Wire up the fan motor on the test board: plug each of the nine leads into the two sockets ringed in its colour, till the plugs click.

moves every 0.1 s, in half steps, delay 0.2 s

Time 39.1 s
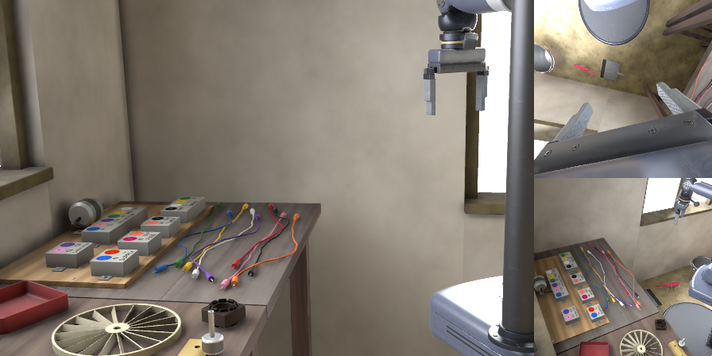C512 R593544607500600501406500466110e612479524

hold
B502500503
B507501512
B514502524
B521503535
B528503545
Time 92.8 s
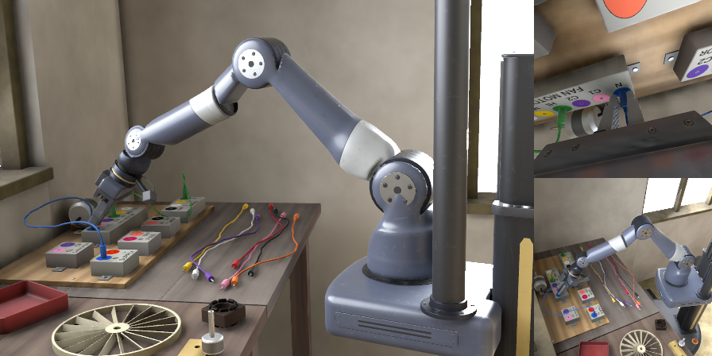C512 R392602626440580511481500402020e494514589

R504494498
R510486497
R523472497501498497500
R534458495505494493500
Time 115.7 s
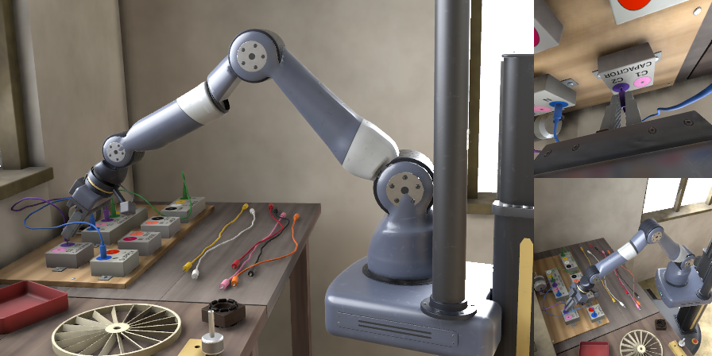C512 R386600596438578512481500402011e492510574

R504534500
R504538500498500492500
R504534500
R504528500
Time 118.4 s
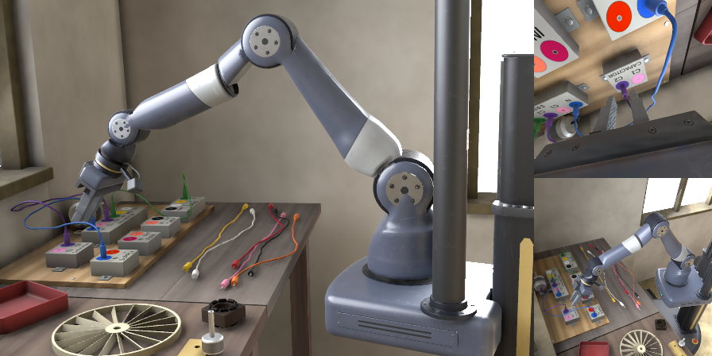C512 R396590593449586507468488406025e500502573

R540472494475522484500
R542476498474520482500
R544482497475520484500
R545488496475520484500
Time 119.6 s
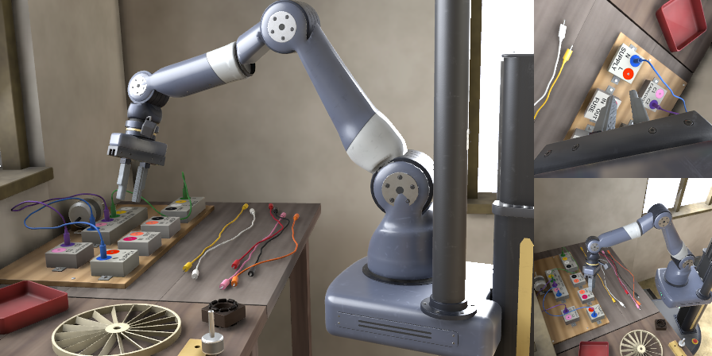C512 R422581591479594473422467446025e509497579

R543512499475520484500
R543518499475520484500
R540522499475520484500
R538524498474522482500
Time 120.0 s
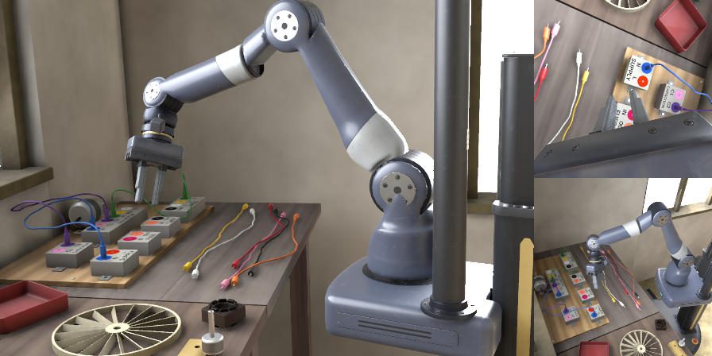C512 R431584591485589458411469466025e511497583

R536526499475522484500
R534528500475520484500
R534530500475520484500
R530530500475520484500
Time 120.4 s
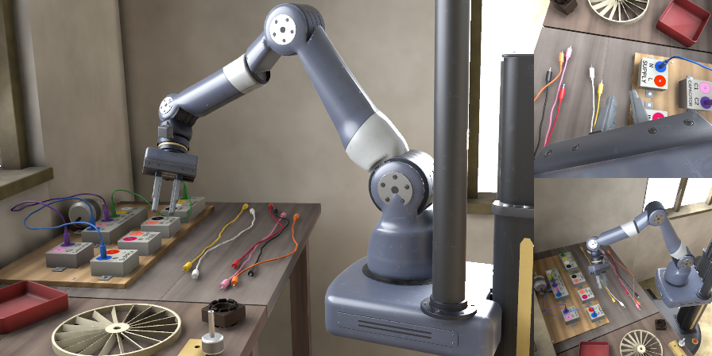C512 R439589591487582444404476486025e511498588

R529532498475522484500
R527534499475520484500
R525534500478518485500
R523534501483516489500
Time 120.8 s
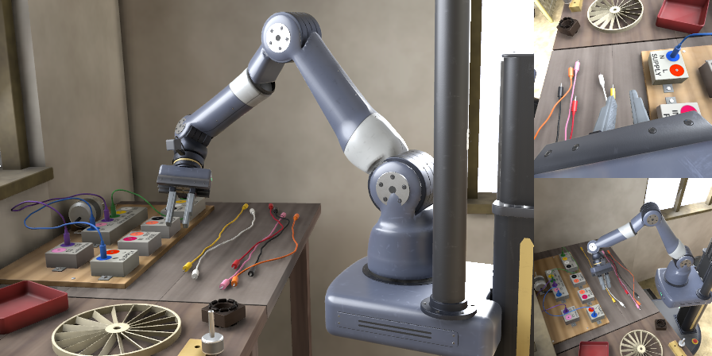C512 R446596591487571431401488506025e509502594

R521528497487510493500
R515518499494504497500
R509510500
hold
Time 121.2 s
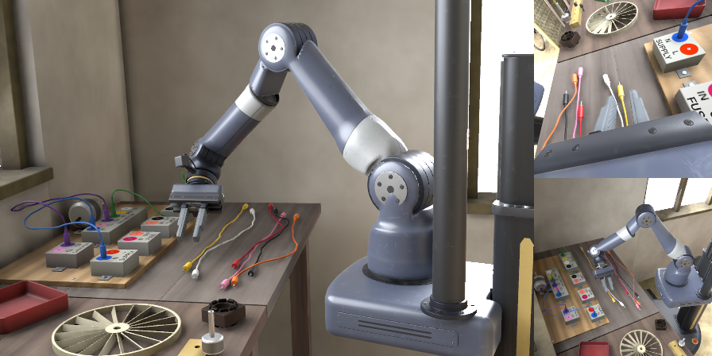C512 R451604591485562423402499518025e507507600

hold
hold
R500502491500502500494
R499508482
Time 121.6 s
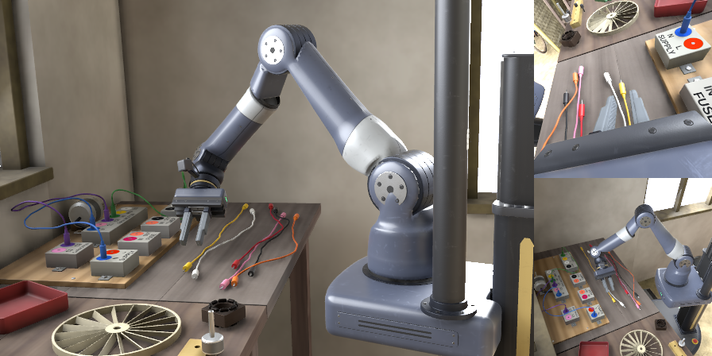C512 R452605591485562423402499519025e507508601

R497516470
R496520463501500497500
R497522465501502497500
R498522471
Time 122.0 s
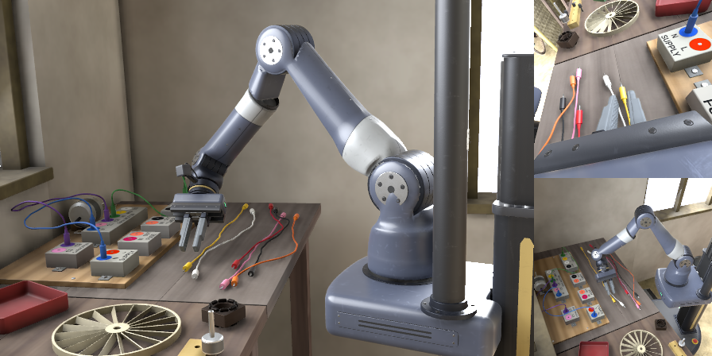C512 R451608586484562423402500520019e506508599

R498520483
R500516491
R501510497
R502506499
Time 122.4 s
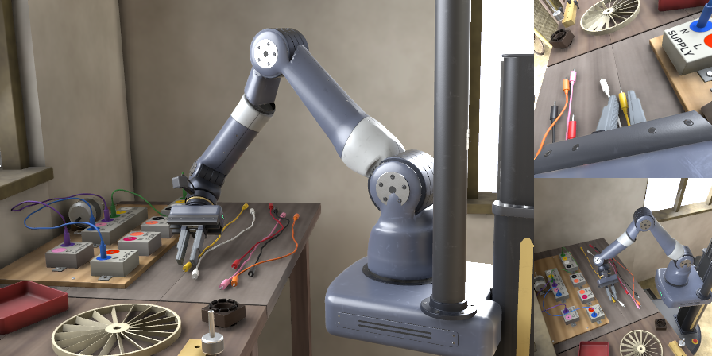C512 R450613581484562423402501521019e503509598

hold
hold
hold
R502500499500500500482
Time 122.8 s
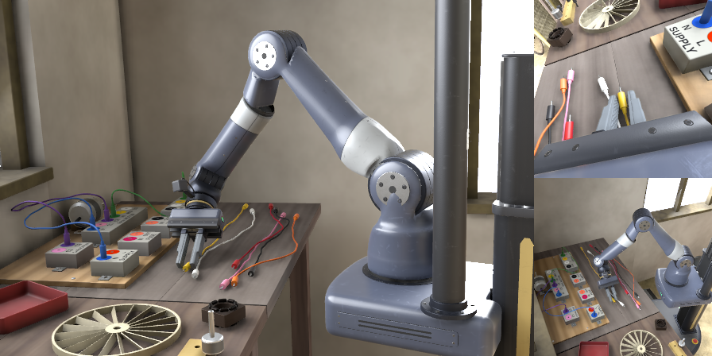C512 R450614580484562423402501521018e502510598

R504500500
hold
hold
R502498499
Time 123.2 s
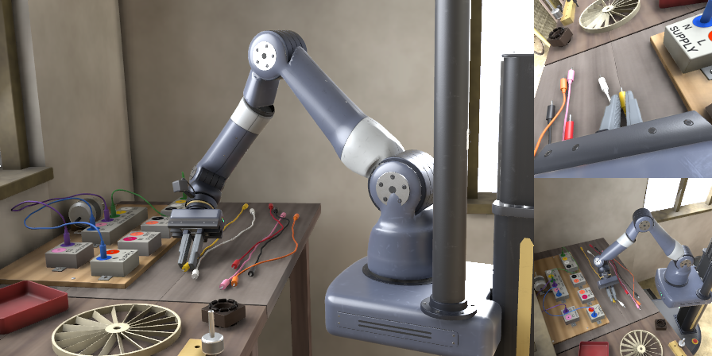C512 R450614580484562423402501521011e502510598

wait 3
R502490499
R501480502501498502500
R500464504507494505500
R498446508514490508500
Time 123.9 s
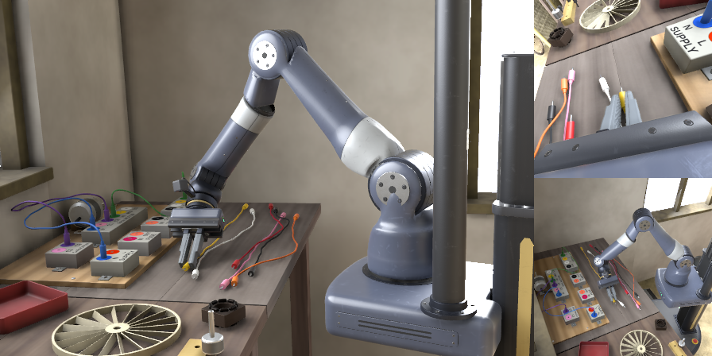C512 R450614580484562423402501521011e502510598

R495434512518484513500
R492430518522480515500
R489432522525478516500
R485434526525478516500
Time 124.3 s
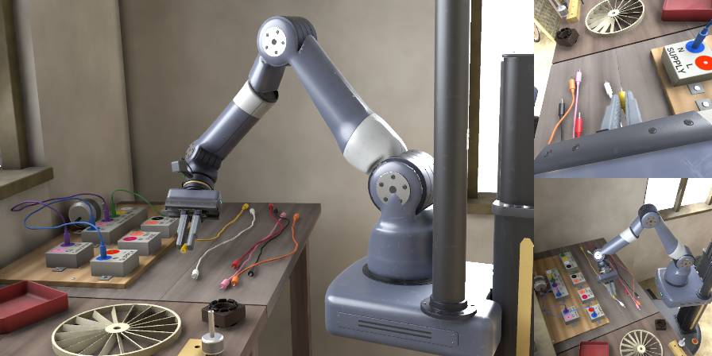C512 R449601583486569429401491511011e510500591

R480440534525478516500
R477448542525480516500
R472456549526480518500
R467464557526478518500
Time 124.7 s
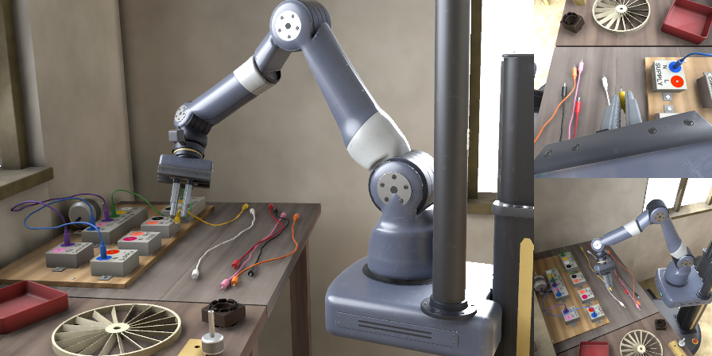C512 R445587589488580441403479491011e515496587

R466472559525478516500
R464478560525480516500
R464482560525480516500
R464486563526478518500
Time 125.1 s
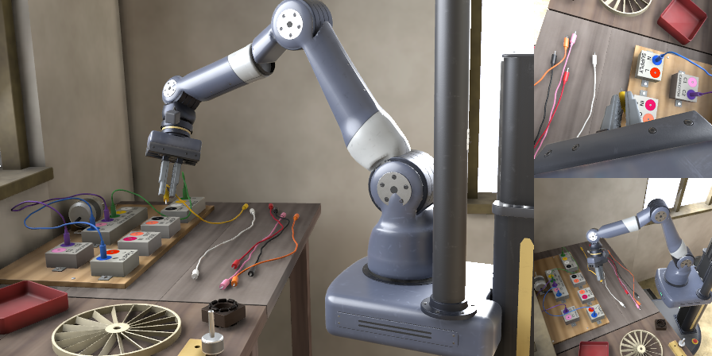C512 R438580602485588455409470471011e513497588

R462488564526478518500
R462490564525480516500
R462492564525480516500
R462492564526480518500
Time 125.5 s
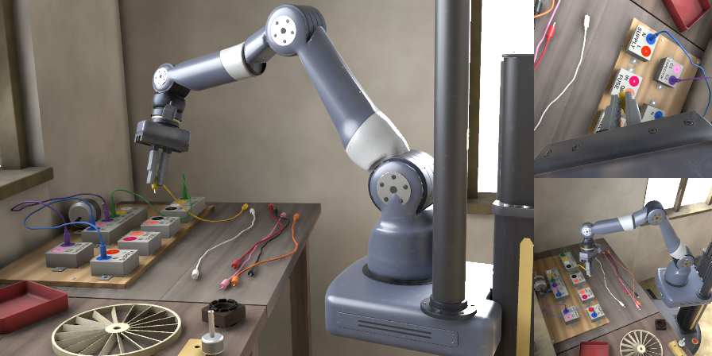C512 R430577614481593468418467453011e511499590

R462494564526478518500
R464496563526478518500
R463498566526480518500
R463498566525480516500
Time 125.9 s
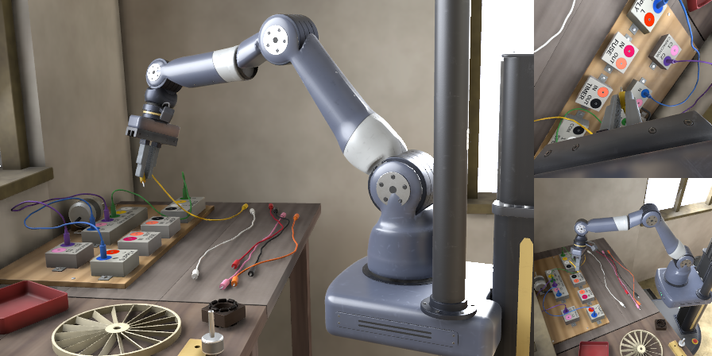C512 R421576628473595482432468434011e507503594

R462500564525480516500
R461504562526480518500
R462510564526478518500
R464516563526478518500
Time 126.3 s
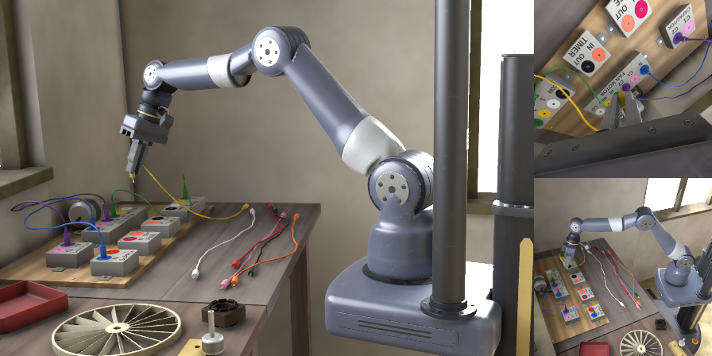C512 R412576642463593495447474419011e503509598

R465526558526480518500
R471536548526480518500
R479550537525480516500
R488560527522482515500
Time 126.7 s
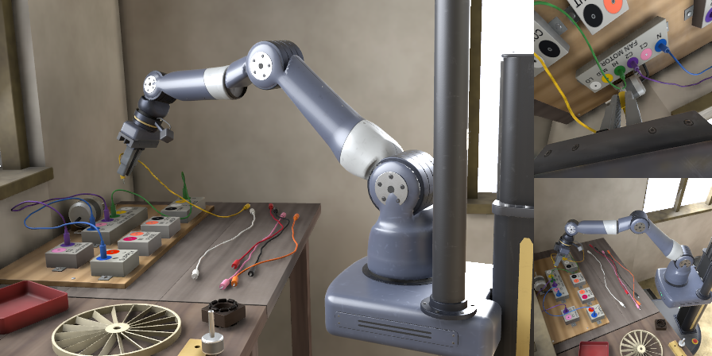C512 R403580656451587505464485408011e500516604

R492554515518486513500
R497546506512490509500
R498530501506494506500
R500518500
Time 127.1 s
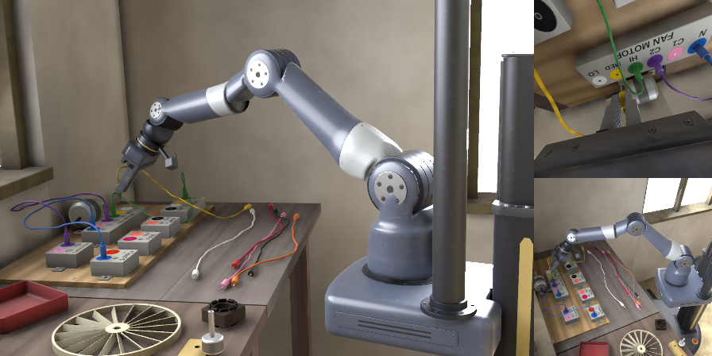C512 R400592662440579512478498402011e499520606

R500508500
hold
R502498499
hold
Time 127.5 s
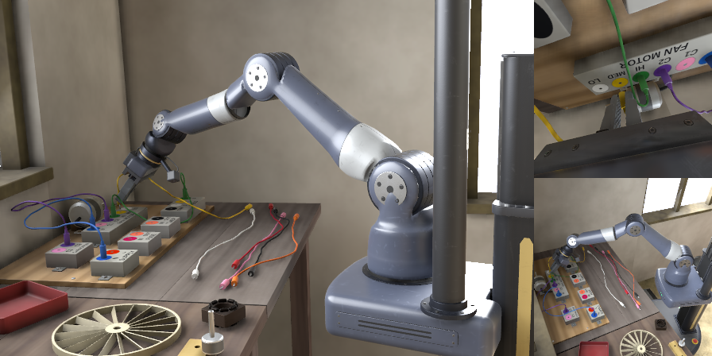C512 R399597663438577512481500402011e498521607

hold
hold
hold
R502500499
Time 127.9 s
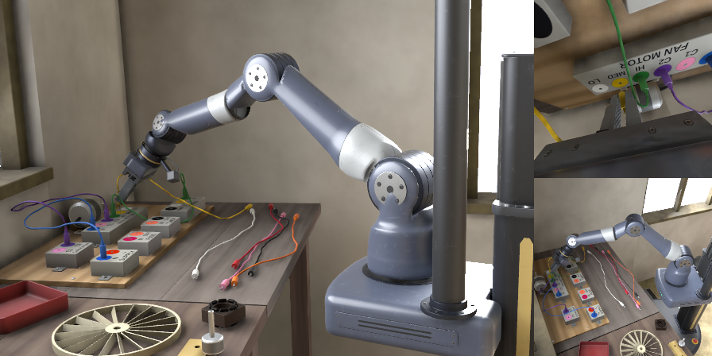C512 R399597663438578512481500402011e498522607

R502504499502500499500
R502510499
R502512499499500498500
R502516499
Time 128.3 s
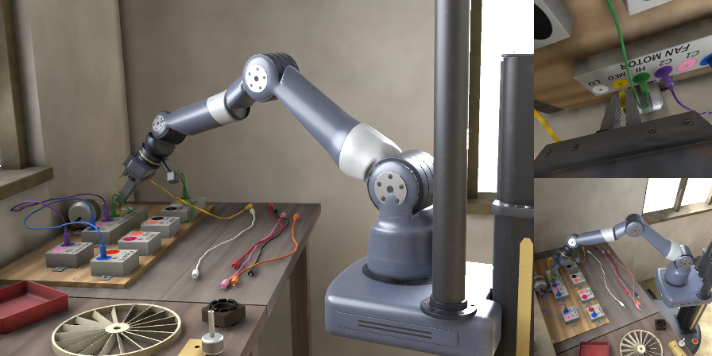C512 R399598663438578513481501402011e498522607

R503520501
R504526500501500497500
R504530498500500496500
R504534498499500494500
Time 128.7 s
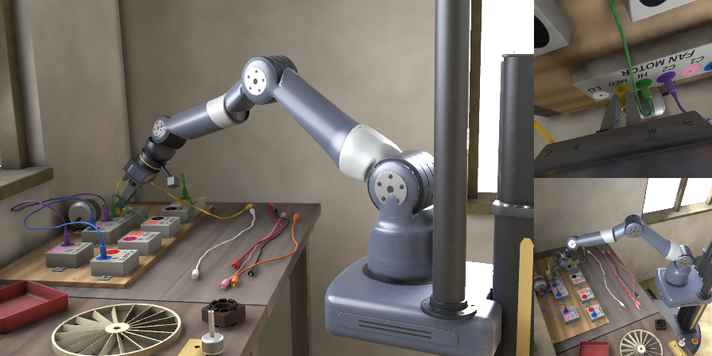C512 R399601663438578513481501402011e497523608

R504536498498500492500
hold
R504528498
R504516498498500496500
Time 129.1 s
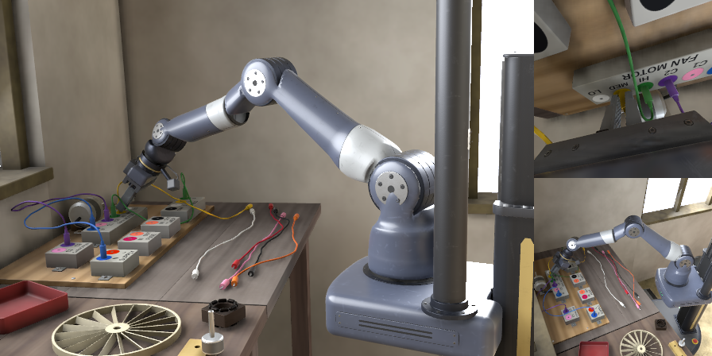C512 R399602663439578513481501402011e497524608

R502504499
R502498499499500498500
R502494499
R502496499
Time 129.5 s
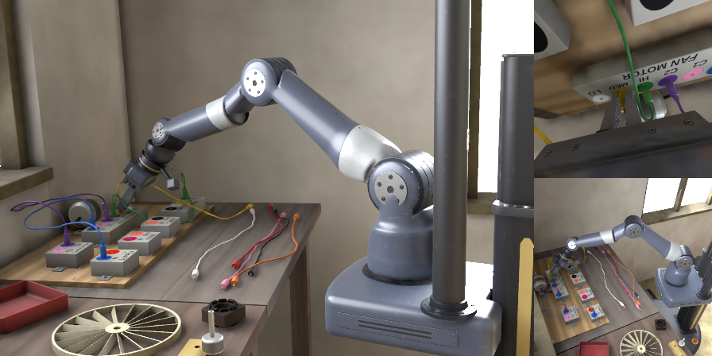C512 R399602663439578513481501402010e497524608

R502498499
hold
hold
R502498499500500500514
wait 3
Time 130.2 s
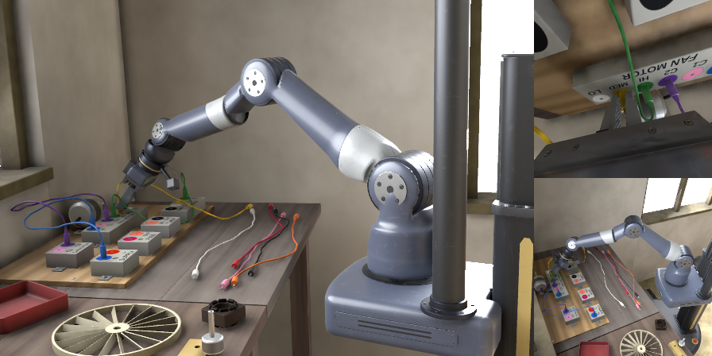C512 R399602663439579513481501402011e497524608

R506496499
R512488498
R520474496501498497500
R529460495503494494500
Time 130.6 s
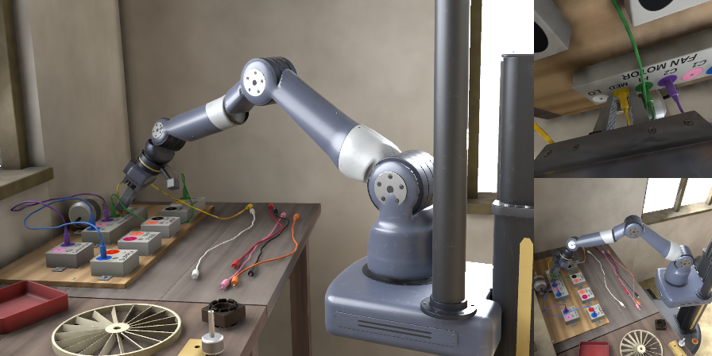C512 R399602663439579513481501402024e497523608

R537452493508490486500
R540446494512486480500
R540450494513482474500
R543454499515480474500
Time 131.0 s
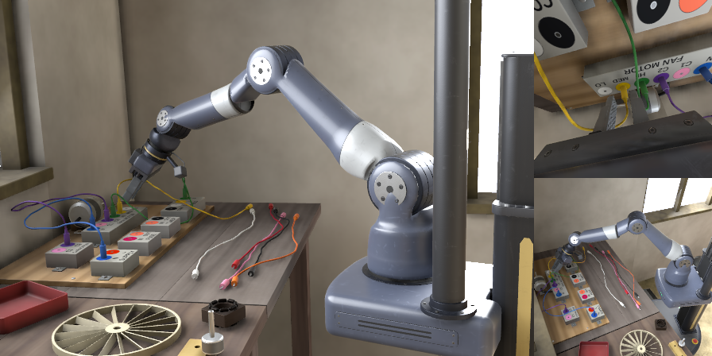C512 R405595662443581513485505401024e501517606

R546462505515480474500
R550468512514480472500
R552478517514480472500
R554484521515480474500
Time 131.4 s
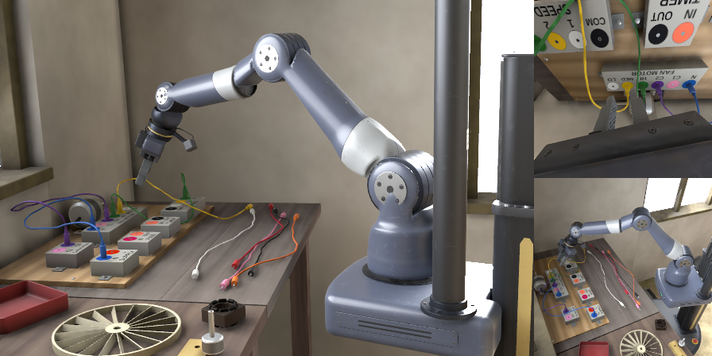C512 R414585662458589515502518402024e504511603

R555488522515480474500
R555494525514480472500
R554496528516480471500
R555498527517480473500
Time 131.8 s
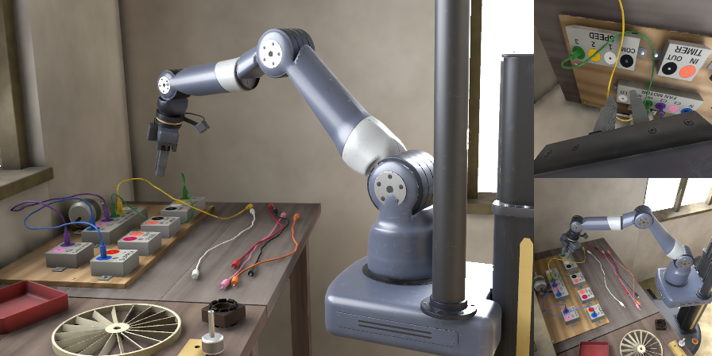C512 R426581666474594521522527406024e506509602

R555500525515480474500
R555502527514478472500
R554504528514478472500
R553506526515480474500
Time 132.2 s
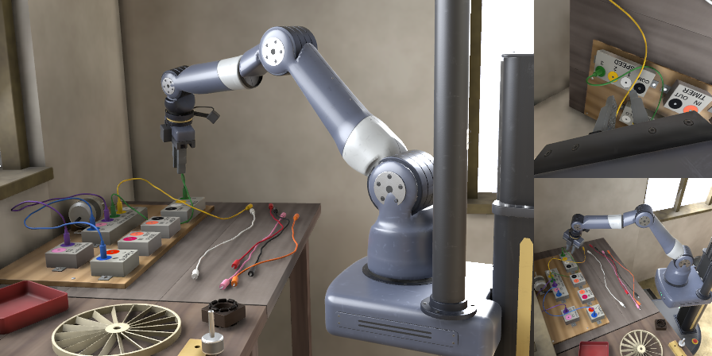C512 R438581672490595530542531415024e508508603

R553510526517480473500
R550514525517480473500
R550514525515480474500
R550516525515480474500
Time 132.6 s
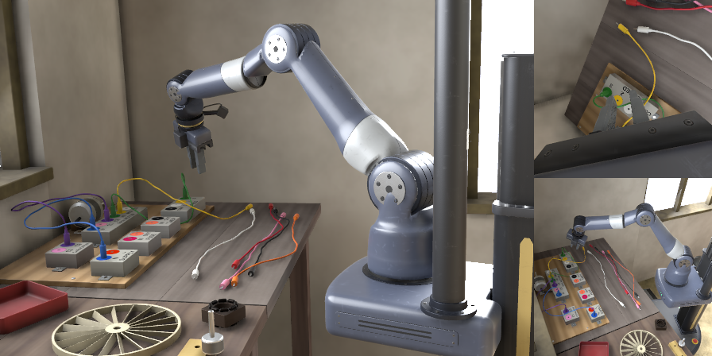C512 R449583679505591540561529427024e509507602

R549520523516480471500
R546524523516480471500
R545528524515480474500
R544532522515480474500
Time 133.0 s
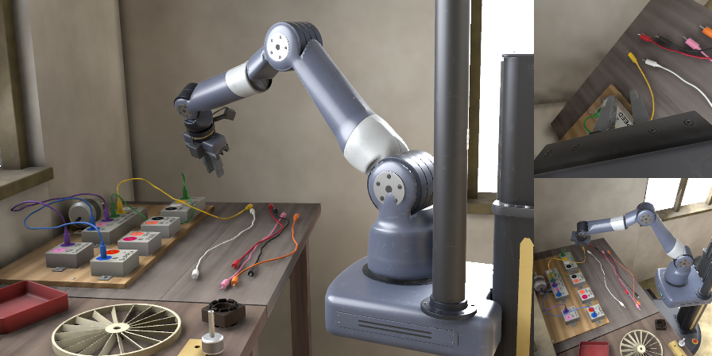C512 R461588685517582554579521443024e510507603

R540534519515480474500
R536538517515480474500
R533540514514482476500
R529540512514484479500
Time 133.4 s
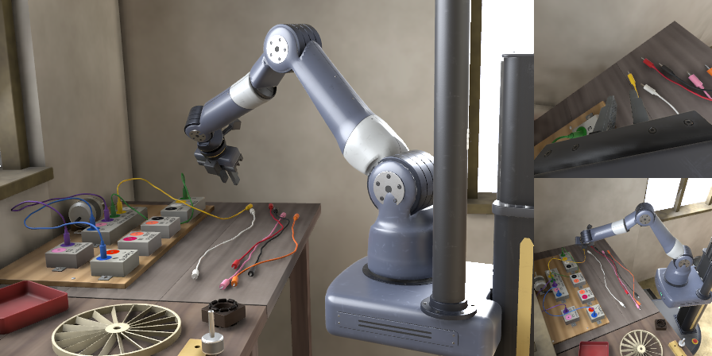C512 R469594689523572565589511456024e510508604

R522532511508490486500
R515522508503496494500
R509510504501498497500
R504504500
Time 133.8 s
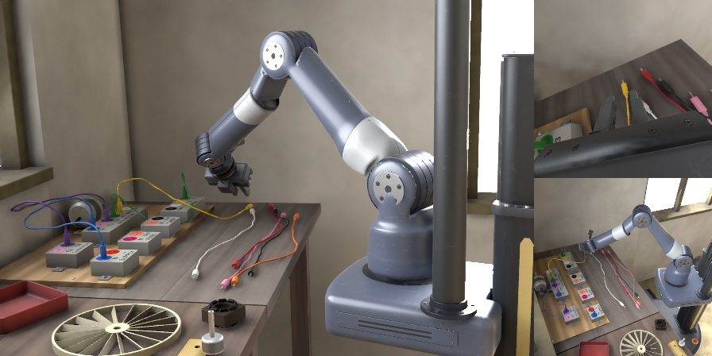C512 R474603692525562574594501467024e508511606

hold
hold
hold
R504502507501500502497
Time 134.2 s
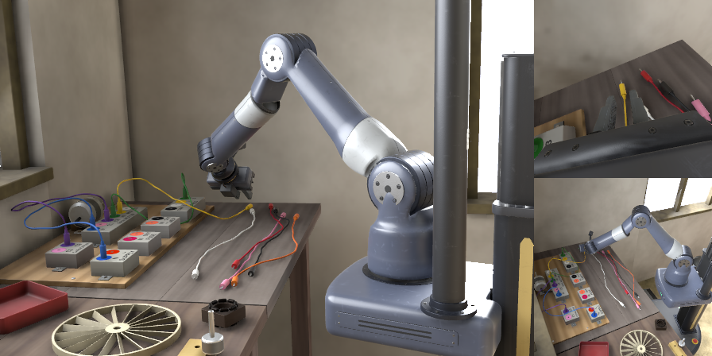C512 R475605693526562574595499468024e507512607

R506508515
R508516527
R509522534500502500500
R511524533
R509522525
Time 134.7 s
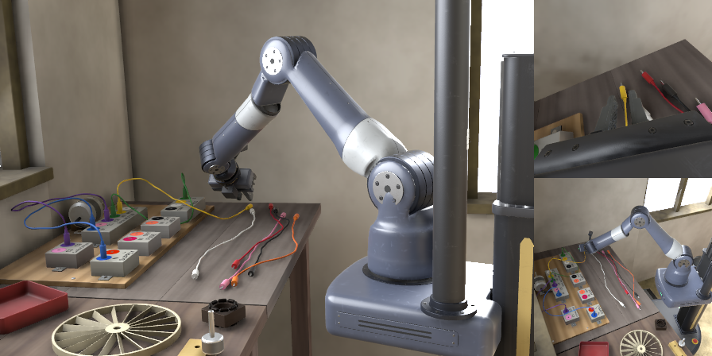C512 R476607696525562575595500468021e507514610

R506518515
R504516507
R503512501
R502506499
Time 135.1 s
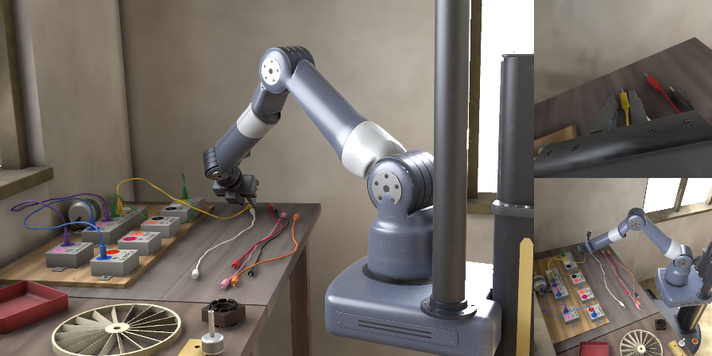C512 R478612702526562574594500467021e507519614

hold
hold
R502498499501500502479
hold
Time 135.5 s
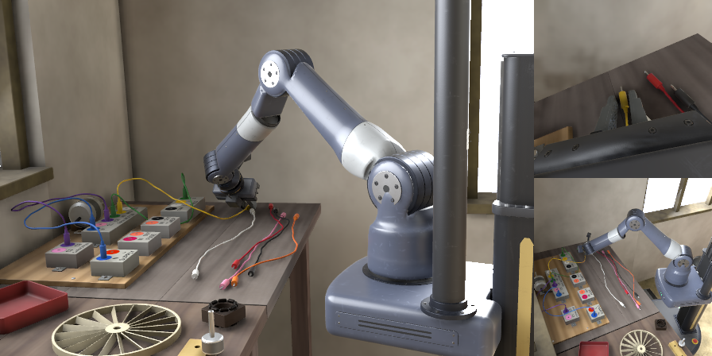C512 R478614703526562574594500467021e506520615

hold
hold
hold
hold
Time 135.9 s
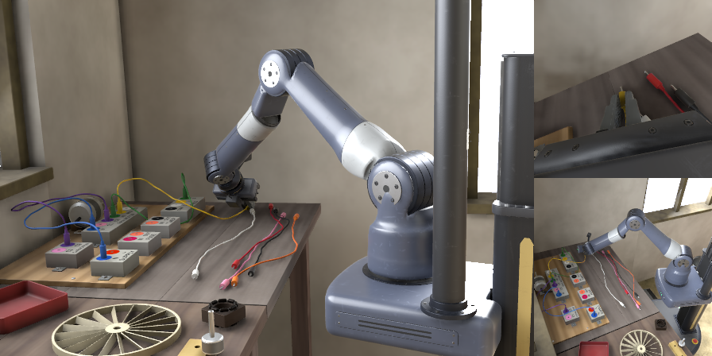C512 R478614703526562574594501467011e506520615

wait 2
R502490499
R502482499498502501500
R501468497495506507500
R499458498492510515500
R498450496489516522500
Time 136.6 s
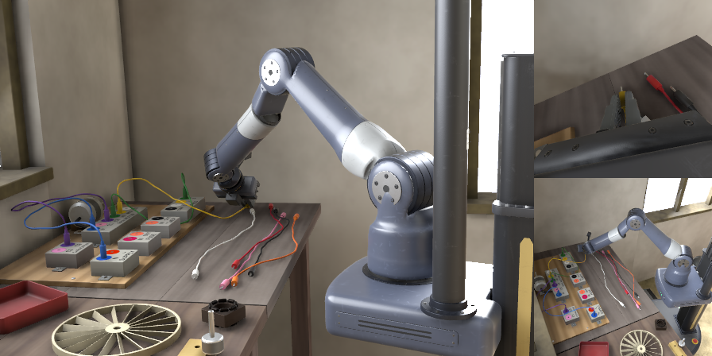C512 R478612703526562574594501466011e507519614

R495448496486520524500
R495448496485520526500
R495450496485520526500
R494448497483520527500
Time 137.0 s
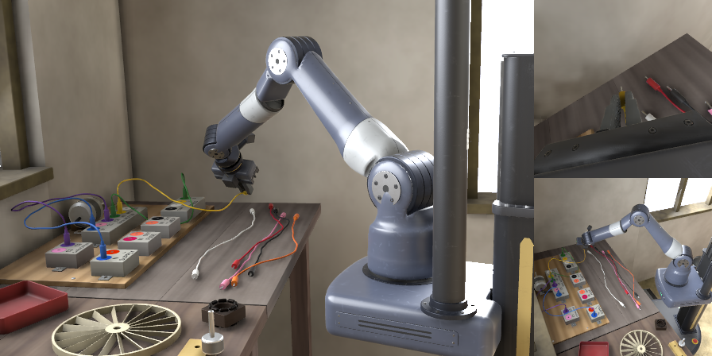C512 R477602702524571566589511456011e511513612

R490450494485520526500
R487452493486520528500
R482454492486520528500
R476460490485520526500
